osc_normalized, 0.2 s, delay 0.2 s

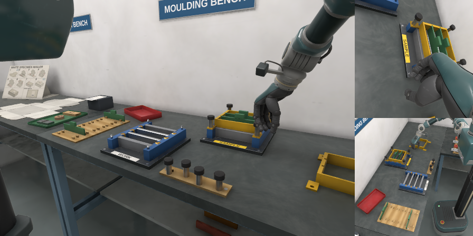R 397 -460 116, -15 -10 -98, 82 54 -18, 27, tips 15 25 124, 21 67 125, 4 68 126, -12 68 122, -28 70 109. Base. Camera -244 -347 347, 92 24 -30, 24 -97 -3

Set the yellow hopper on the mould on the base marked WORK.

[-0.051, -0.286, -0.079, -0.102, 0.084, 0.333, 0.44, 0.000, 0.000, 0.000, 0.000, 0.000, 0.000, 0.000, 0.000, 0.000, 0.000, 0.000, 0.000, 0.000, 0.000, 0.000, 0.000, 0.000, 0.000]
